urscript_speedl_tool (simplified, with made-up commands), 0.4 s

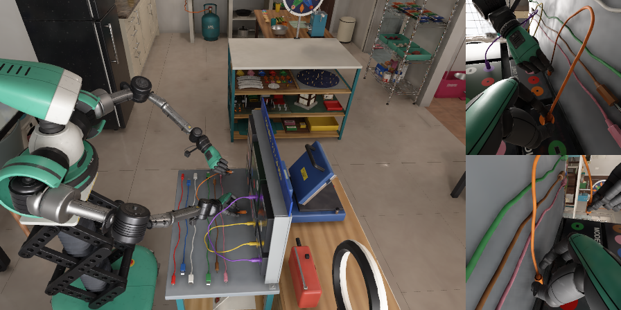R 36 1045 916, 76 65 4, -6 0 100, 11, tips 15 29 124, 15 66 126, 6 44 74, -10 41 66, -21 39 60. L -9 974 1095, 77 64 5, -7 1 100, 2, tips 15 -34 124, 16 -58 126, 7 -45 63, -10 -43 56, -22 -42 51. Base. Camera 1840, 1 62 78, 100 -2 0

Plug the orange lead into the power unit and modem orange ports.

right: speedl(in_tool([0.005, 0.000, 0.006, 0.00, 0.00, 0.00]), a=5)
right: rq_move(255)
right: set_thumb([0.000, 0.011, 0.000])
right: set_index([0.001, -0.019, 0.001])
right: set_middle([0.000, 0.000, 0.000])
right: set_ring([0.000, 0.000, 0.000])
right: set_little([0.000, 0.000, 0.000])
left: speedl(in_tool([0.000, 0.000, 0.000, 0.00, 0.00, 0.00]), a=5)
left: rq_move(255)
left: set_thumb([0.000, 0.000, 0.000])
left: set_index([0.000, 0.000, 0.000])
left: set_middle([0.000, 0.000, 0.000])
left: set_ring([0.000, 0.000, 0.000])
left: set_little([0.000, 0.000, 0.000])
set_base([0.000, 0.000, 0.000])
